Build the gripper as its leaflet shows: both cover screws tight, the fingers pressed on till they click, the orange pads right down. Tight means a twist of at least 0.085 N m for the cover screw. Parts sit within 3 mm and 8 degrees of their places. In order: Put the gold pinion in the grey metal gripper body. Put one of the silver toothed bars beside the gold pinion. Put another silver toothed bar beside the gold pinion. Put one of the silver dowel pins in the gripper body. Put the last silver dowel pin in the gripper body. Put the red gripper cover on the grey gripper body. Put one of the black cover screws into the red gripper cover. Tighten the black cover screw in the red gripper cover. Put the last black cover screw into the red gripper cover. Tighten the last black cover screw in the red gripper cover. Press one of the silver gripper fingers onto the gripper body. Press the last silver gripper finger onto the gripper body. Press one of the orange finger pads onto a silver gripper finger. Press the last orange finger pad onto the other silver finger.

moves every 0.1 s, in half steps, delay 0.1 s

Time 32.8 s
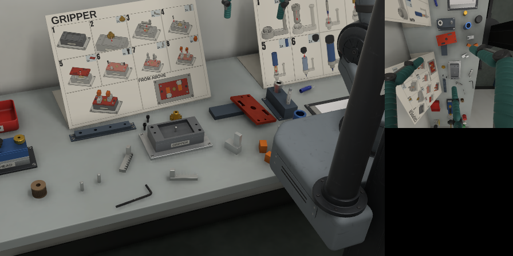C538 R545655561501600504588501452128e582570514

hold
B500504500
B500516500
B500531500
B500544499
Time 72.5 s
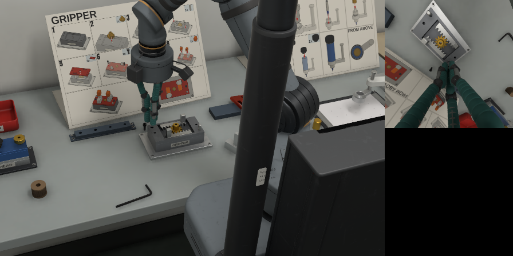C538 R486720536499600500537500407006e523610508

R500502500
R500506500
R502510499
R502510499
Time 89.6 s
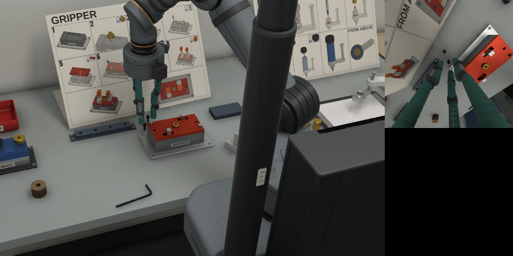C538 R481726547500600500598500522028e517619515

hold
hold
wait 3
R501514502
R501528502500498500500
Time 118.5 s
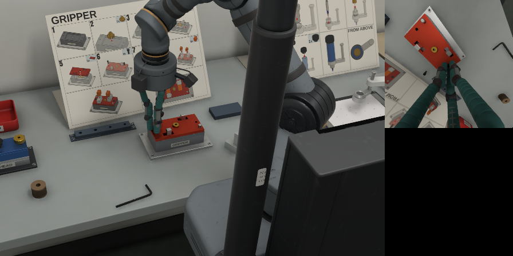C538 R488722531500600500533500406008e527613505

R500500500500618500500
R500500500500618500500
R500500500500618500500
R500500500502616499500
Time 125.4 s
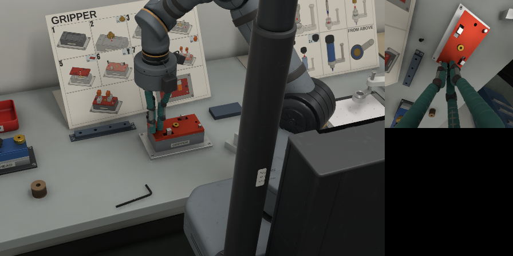C538 R488722531500600500600500497009e527612505

R500500500499618498500
R500500500500618500500
R500500500502618499500
R500500500500618500500
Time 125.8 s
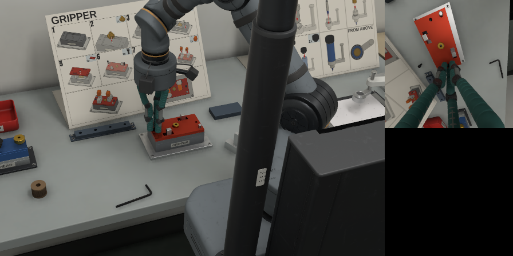C538 R488722531500600500562500421009e527613505

R500500500500612500500
R500500500500484500500
hold
hold
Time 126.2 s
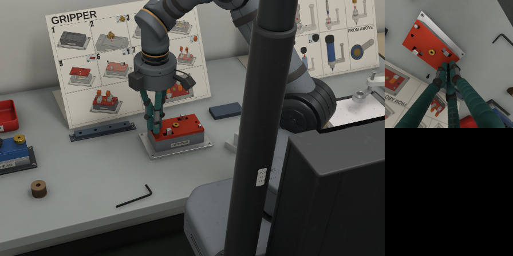C538 R488722531500600500538500408009e527613505

hold
hold
R500500500500526500500
R500500500500554500500
R500500500500572500500
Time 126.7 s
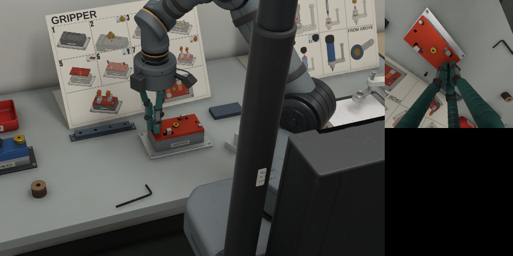C538 R488722531500600500534500406008e527613505

R500500500500580500500
R500500500500584500500
R500500500500586500500
R500500500500586500500
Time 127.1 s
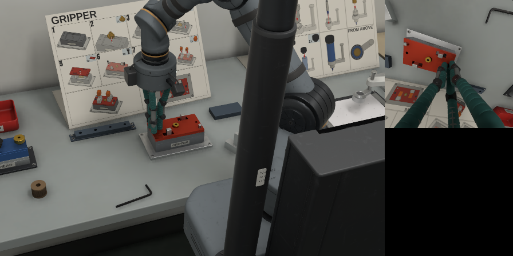C538 R488722531500600500478500402008e527612505

R500500500500586500500
R500500500500586500500e503506501
R500500500500584500500
R500500500500570500500
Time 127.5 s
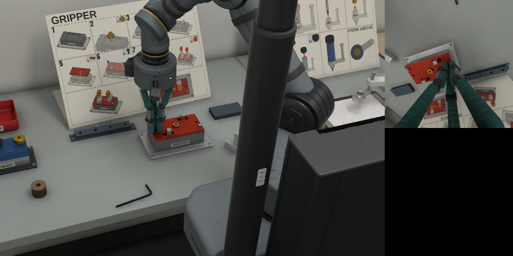C538 R488722531500600500425500434008e527613505

R500500500500550500500
R500500500500528500500
hold
hold
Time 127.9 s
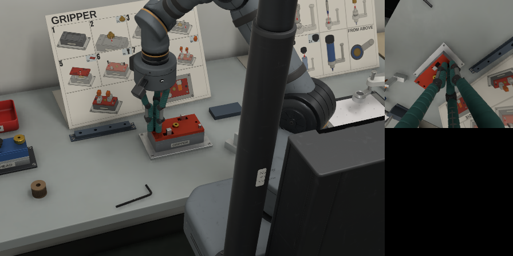C538 R488722531500600500406500467008e527613505

R500500500500500500510
R500500500500500500506
hold
hold
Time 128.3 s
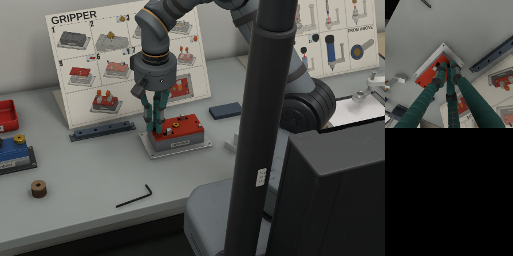C538 R488722531500600500405500467016e527613505

R500496500
R499474503500494500500
R496454511500482500514
R493460528500454500500
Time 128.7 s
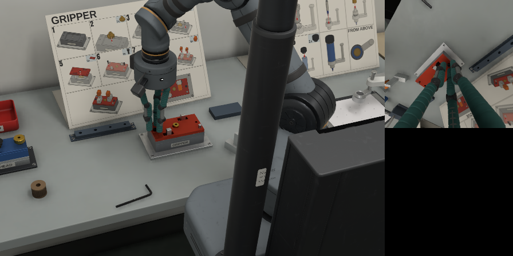C538 R488720531500600500406500466014e528612505

R488478544500428500500
R486496553499414498500
R486504553500410500500
R488510553500410500500
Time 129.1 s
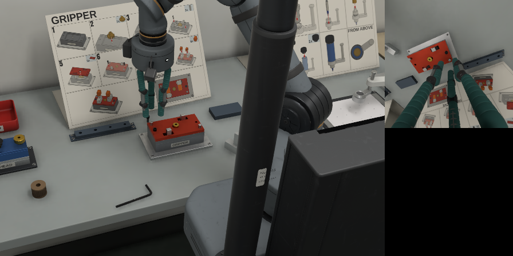C538 R486714539500600500432500427028e527612508

R488516553501410502500
R488526553501414502500
R490534547501424502500
R492538533503444501500
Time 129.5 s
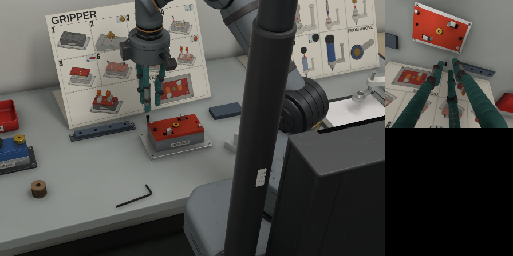C538 R483718550500600499491499400028e522618516

R496538520503466501500
R497528508502484499500
R499516503
R498506501
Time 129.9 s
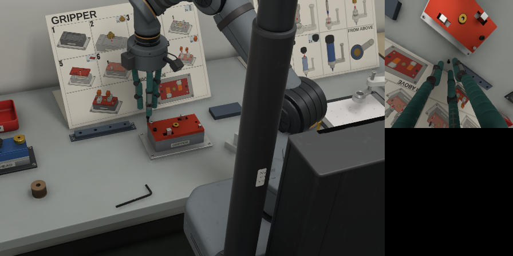C538 R482725555501600500520500402028e519624520

hold
hold
hold
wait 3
R502514499
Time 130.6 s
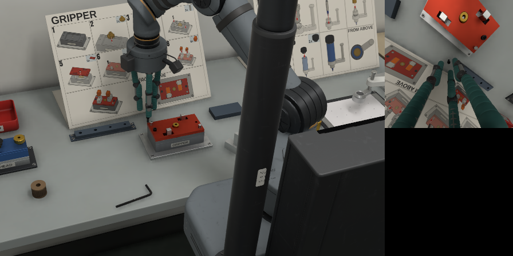C538 R482726555501600500520500402028e519624520

R502528499499498503500
R502530499
R501522502500500500472
R500512500500500500500
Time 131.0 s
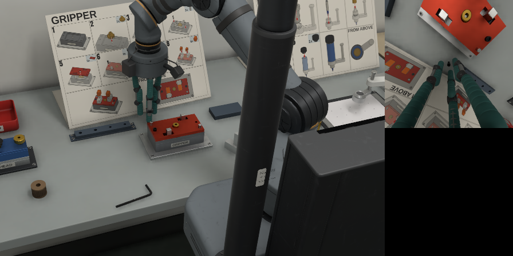C538 R482730555500600500521500402028e519626521

hold
hold
hold
hold
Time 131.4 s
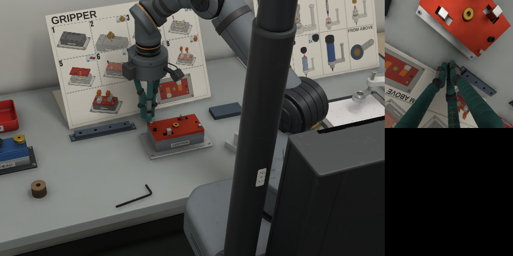C538 R482732556500600500521500402009e518627521

hold
hold
R500494500500498500500
R504470498500494500500
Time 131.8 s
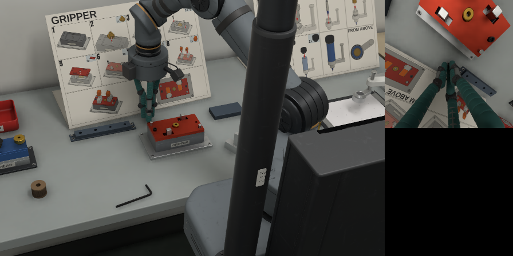C538 R482732555500600500521500402008e518627521

R513444494500484500500
R537426484500456500500
R557424475500428500500
R569438469499414498500
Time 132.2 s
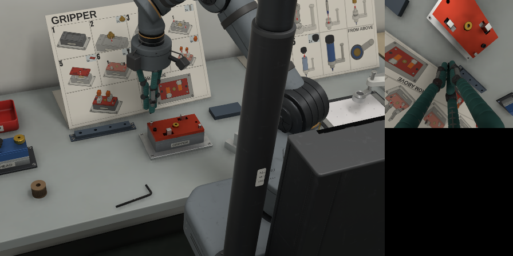C538 R486722554499600500537501407008e524620518

R573458467498408496500
R571474468496406497500e564476471
R571486468497408499500e562478472
R572498470498412501500
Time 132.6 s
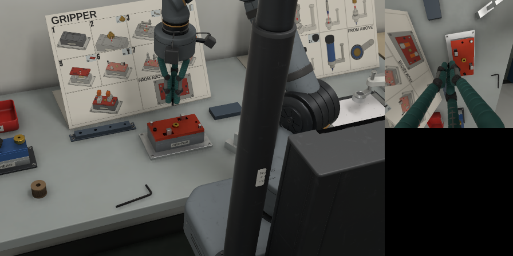C538 R501711547500600500587500450008e538611510

R562510472499422498500
R541524480499446498500
R522536491499470498500
R510532497
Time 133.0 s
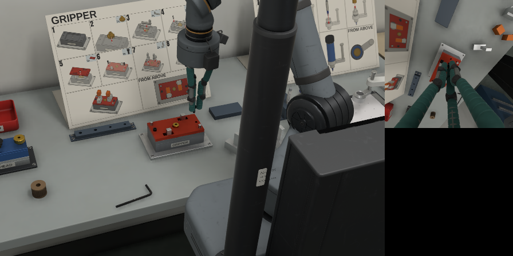C538 R514713541500600500600500503008e547607505

R502520499500496500500
hold
hold
hold
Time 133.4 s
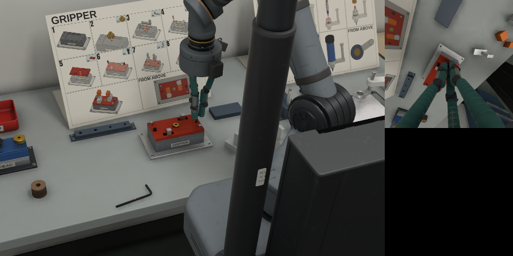C538 R515718541500600500600500509008e546609507

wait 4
R500502500
R500504500
R500506500
R500508500
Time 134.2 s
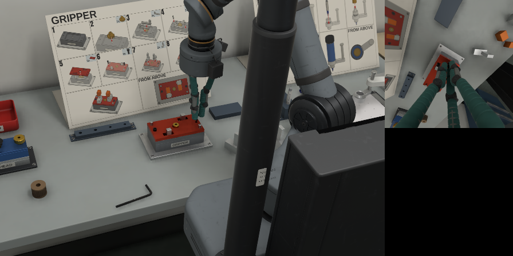C538 R515718541500600500600500509008e546609507

R500512500
R500512500
R500512500
R500510500
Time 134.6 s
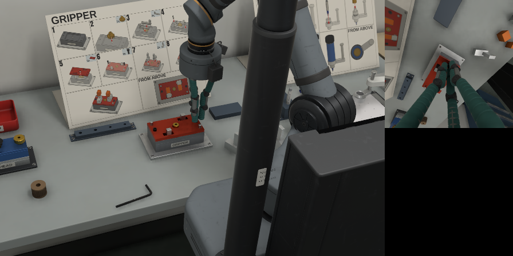C538 R515720541500600500600500509008e545610508

R500508500
R500504500
hold
hold
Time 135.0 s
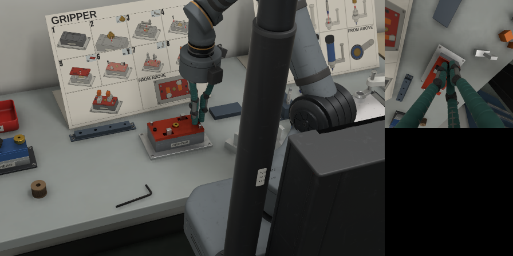C538 R515722541500600500600500509008e545610508

R500500500500532500500
R500500500500566500500
R500500500500590500500
R500500500500600500500
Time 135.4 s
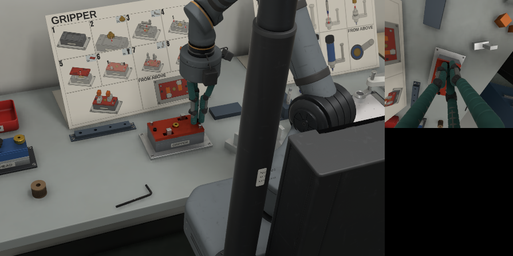C538 R515722541500600500597500477008e545610508

R500500500499606498500
R500500500499608498500
R500500500500608500500e503506501
R500500500500608500500
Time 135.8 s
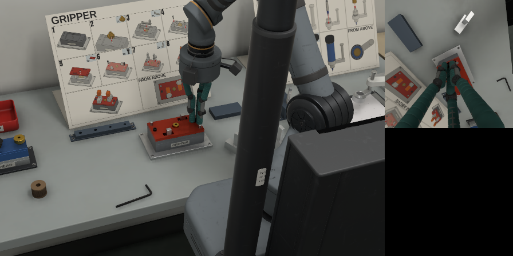C538 R515722541500600500552500414008e544610509

R500500500500608500500
R498500501500610500500
R500502500500608500500
R500502500500608500500
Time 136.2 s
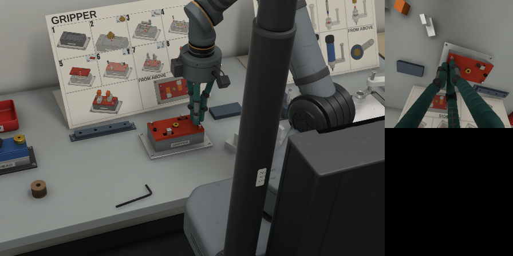C538 R515722541500600500473500404008e545610508

R500502500500608500500
R498502501500608500500
R498502501499608498500
R498502501499608498500
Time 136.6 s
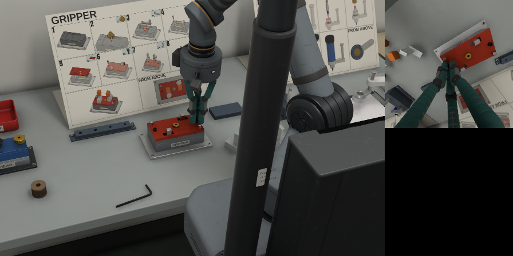C538 R515722541499600500412499453008e545609509

R500502500500608500500e504506500
R500502500502608499500
R500502500502610499500
R500502500500610500500
